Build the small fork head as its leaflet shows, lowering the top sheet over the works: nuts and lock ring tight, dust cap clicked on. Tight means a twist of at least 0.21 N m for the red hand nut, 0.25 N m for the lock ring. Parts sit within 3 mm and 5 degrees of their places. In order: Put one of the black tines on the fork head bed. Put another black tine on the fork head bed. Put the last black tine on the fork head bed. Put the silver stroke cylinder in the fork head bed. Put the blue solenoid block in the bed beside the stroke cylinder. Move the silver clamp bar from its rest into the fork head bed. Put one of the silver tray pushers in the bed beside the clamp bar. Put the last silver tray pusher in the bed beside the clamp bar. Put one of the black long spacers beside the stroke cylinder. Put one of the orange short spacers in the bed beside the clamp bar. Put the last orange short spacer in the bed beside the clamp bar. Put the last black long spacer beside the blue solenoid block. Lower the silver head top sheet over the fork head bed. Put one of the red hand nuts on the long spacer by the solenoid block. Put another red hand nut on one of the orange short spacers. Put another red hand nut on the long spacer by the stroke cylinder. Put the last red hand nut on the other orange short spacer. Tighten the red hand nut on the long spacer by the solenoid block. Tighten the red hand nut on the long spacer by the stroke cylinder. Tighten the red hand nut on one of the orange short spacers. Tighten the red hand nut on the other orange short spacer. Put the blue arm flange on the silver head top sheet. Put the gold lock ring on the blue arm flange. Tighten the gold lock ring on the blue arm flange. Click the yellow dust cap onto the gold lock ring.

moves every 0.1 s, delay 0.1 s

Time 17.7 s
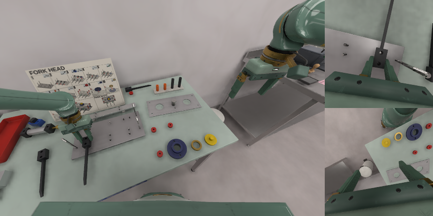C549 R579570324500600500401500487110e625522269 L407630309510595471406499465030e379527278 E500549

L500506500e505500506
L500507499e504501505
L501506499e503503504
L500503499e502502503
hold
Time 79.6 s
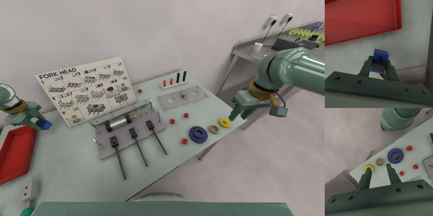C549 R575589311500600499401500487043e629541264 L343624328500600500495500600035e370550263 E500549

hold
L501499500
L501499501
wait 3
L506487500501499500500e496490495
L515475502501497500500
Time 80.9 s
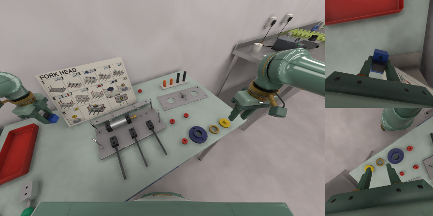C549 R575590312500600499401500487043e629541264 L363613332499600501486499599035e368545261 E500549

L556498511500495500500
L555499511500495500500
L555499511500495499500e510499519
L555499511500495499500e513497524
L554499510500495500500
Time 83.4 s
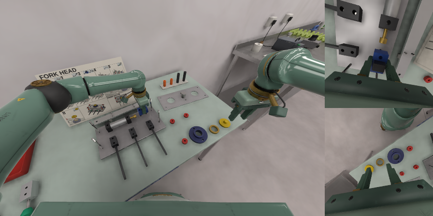C549 R575590311500600499401500487043e629541264 L472624353500600500452500588035e421553304 E500549

L499509500
L500507499
L501507499
L500508499
L500508500
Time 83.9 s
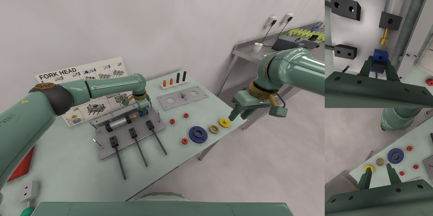C549 R575590311500600499401500487043e629541264 L472629353500600501451499587035e422555304 E500549

L500508500
hold
L500501499
hold
hold
L500502499500500500514
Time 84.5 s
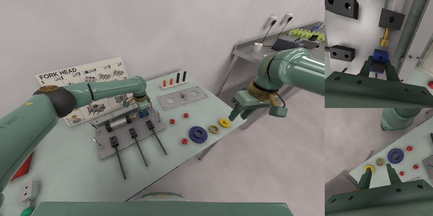C549 R575590312500600500401500487043e629541264 L472631353500600501451499587035e422557304 E500549

L500502499500500500513
hold
hold
L500492500
L500481500
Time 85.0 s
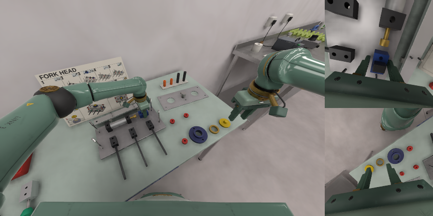C549 R575590311500600499401500487043e629541264 L472632353500600500451499587048e422556304 E500549

L498469500
L494459501
L484459503500499500500
L471467505
L459480507499499500508
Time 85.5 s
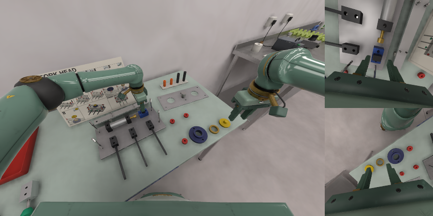C549 R575590312500600499401499487043e629541264 L467614354500600501450499587048e414546303 E500549

L454490509499499500500
L454499509499498500500
L454504508
L463509506e487502494
L475512504
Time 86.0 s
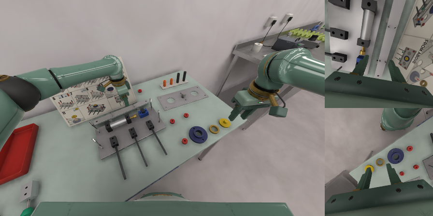C549 R575590311500600499401500487043e629541264 L444612359500600500449500586056e404546299 E500549

L488510503
L496505501500499501500
hold
L500499499
hold
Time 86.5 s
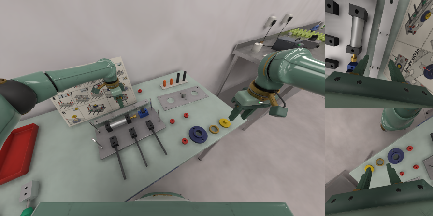C549 R575590311500600499401500487043e629541264 L439615360499600500448500585056e403547299 E500549

L500505500
L500515500
L500523500500500499500
L500526500
L500526499
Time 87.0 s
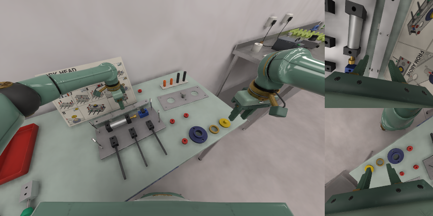C549 R575590311500600499401500487043e629541264 L439622360500600500448500585056e405552299 E500549

L500525499
L500520500
L500515500
L500509499
L500504499
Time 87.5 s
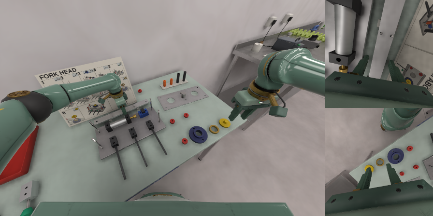C549 R575590311500600499401500487043e629541264 L439633360500600500448500585056e407558298 E500549

hold
hold
L499499500500500500460
L499499500500500500460
L500499499500500500463
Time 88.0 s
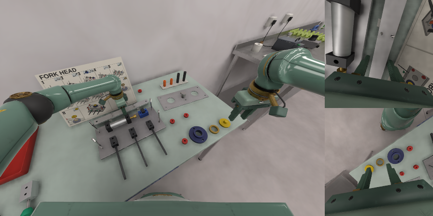C549 R575590311500600499401500487043e629541264 L439634360500600500448500585038e408558298 E500549

hold
L500498499
L500490500
L500481500
L500477500
L500479499
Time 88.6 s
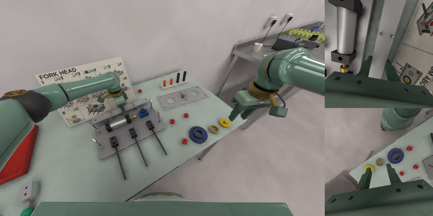C549 R575590311500600499401500487043e629541264 L439628360500600500448500585038e406555298 E500549

L501486500
hold
L500498500
hold
hold
hold
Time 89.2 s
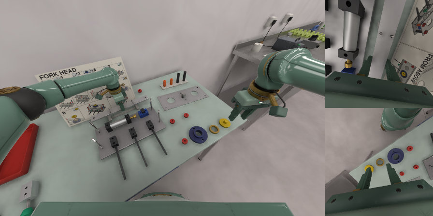C549 R575590311500600499401500487043e629541264 L439625360500600500448500585038e405553298 E500549

L500486499
L501472497
L504459493500501500500
L508454488e489472497
L512455479500501500500
